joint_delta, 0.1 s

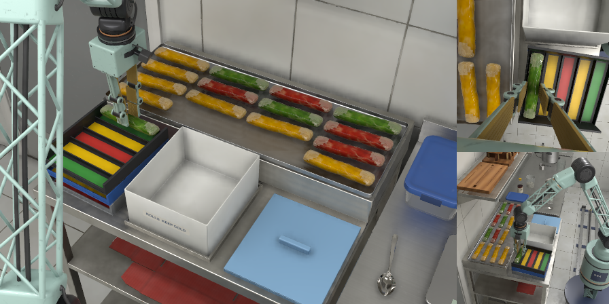R joints 68 26 108 0 46 -64, 291 -640 135, 0 0 -100, 7 100 0, 34. Torso joints 15. Base. Camera -560 349 1209, 35 -63 -69, -88 -48 0

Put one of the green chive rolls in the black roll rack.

R500506506500487500499 B500500500
